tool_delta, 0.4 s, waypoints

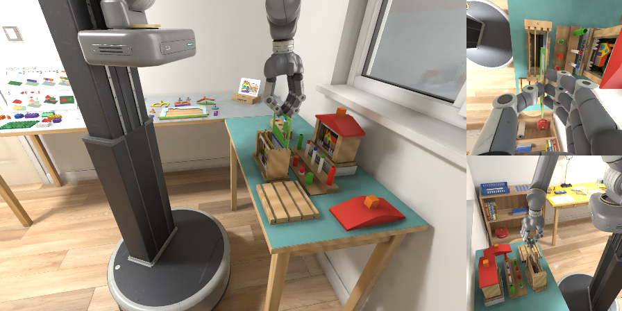R 162 241 689, 11 99 2, 98 -11 17, 0, tips 0 -11 175, 30 9 178, 0 9 177, -30 9 178. Base. Camera 500, 0 52 86, 100 0 0

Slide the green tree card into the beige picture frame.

R548500512500500500500t500522489i500489495m500489495r500488495 B500500500
